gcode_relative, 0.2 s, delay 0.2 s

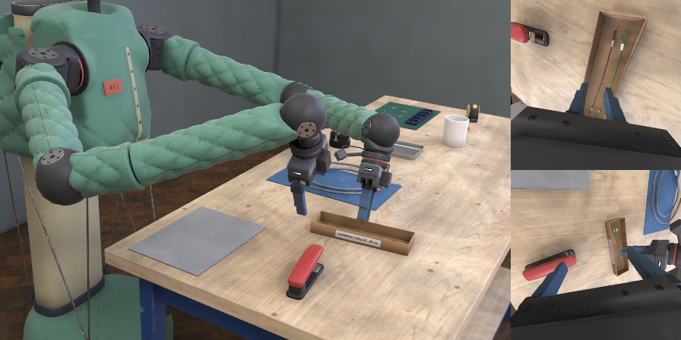R 921 -299 174, -3 43 -90, -6 90 43, 110. L 989 -124 57, 4 -44 -90, -8 90 -44, 30. Camera 1392 -1455 720, -43 82 -38, 88 48 4

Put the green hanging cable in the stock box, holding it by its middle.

T1 G91 G1 X-0.4 Y0.0 Z0.4
T2 G91 G1 X-1.4 Y10.9 Z34.0 A0.0 B0.0 C0.0 S110.0
